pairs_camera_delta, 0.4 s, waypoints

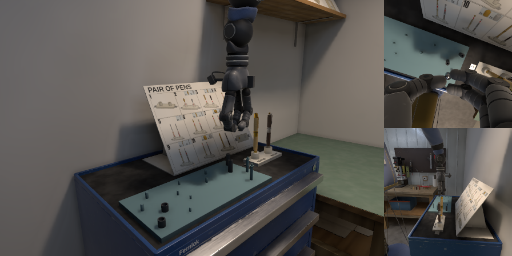R 123 6 695, 1 97 24, 54 -20 81, 2, tips 0 -14 159, 15 13 161, -15 8 159. Base. Camera 312, -2 -97 -23

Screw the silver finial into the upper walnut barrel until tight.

position x=+108 y=-81 z=+93 rotation rx=-0.5 ry=-22.8 rz=-6.0 grip=-2 thumb thumb_x=+0 thumb_y=+3 thumb_z=-2 index index_x=+0 index_y=-4 index_z=-2 middle middle_x=+0 middle_y=+0 middle_z=+0
